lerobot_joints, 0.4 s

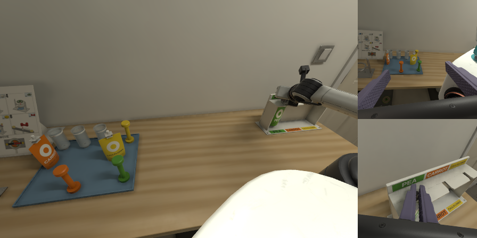R joints 96 122 -99 98 -146 52 68, 238 -864 1039, 28 -81 -52, -95 -32 0, 7. L joints 121 128 -36 130 -18 87 12, 149 273 1325, 68 -65 -34, -61 -76 25, 128. Torso joints 386. Base. Head -43 36. Camera 134 -60 1371, 59 -55 -59, -68 -73 0
{"right_j1.pos": 95.9, "right_j2.pos": 122.3, "right_j3.pos": -98.9, "right_j4.pos": 97.7, "right_j5.pos": -146.2, "right_j6.pos": 52.1, "right_j7.pos": 67.7, "right_grip.pos": 6, "left_j1.pos": 121.2, "left_j2.pos": 127.9, "left_j3.pos": -36.0, "left_j4.pos": 130.0, "left_j5.pos": -18.1, "left_j6.pos": 86.8, "left_j7.pos": 11.9, "left_grip.pos": 100, "t1.pos": 386.0, "forward.pos": 0.0, "left.pos": 0.0, "turn_left.pos": 0.0, "pan.pos": -43.1, "tilt.pos": 35.9}

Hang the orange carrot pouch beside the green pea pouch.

{"right_j1.pos": 95.8, "right_j2.pos": 122.5, "right_j3.pos": -98.5, "right_j4.pos": 98.0, "right_j5.pos": -145.9, "right_j6.pos": 52.4, "right_j7.pos": 67.4, "right_grip.pos": 18, "left_j1.pos": 121.2, "left_j2.pos": 127.9, "left_j3.pos": -36.1, "left_j4.pos": 130.0, "left_j5.pos": -18.1, "left_j6.pos": 86.8, "left_j7.pos": 11.8, "left_grip.pos": 100, "t1.pos": 386.0, "forward.pos": 0.0, "left.pos": 0.0, "turn_left.pos": 0.0, "pan.pos": -43.1, "tilt.pos": 35.9}
